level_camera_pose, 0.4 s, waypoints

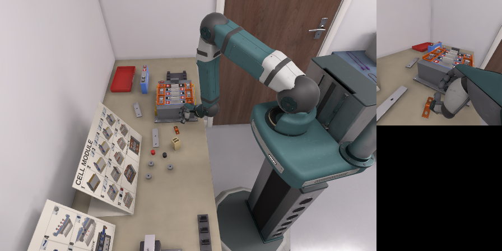R -52 864 834, -56 82 -8, -15 0 99, 6, tips 18 31 106, 18 61 107, 7 44 74. Base. Camera 936, -1 74 67, 100 1 0
R487716458444582492485500599006t500500500i500500500m500500500 B500500500

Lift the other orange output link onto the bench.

R493702467446584495491500600002t500503499i500497499m500500499
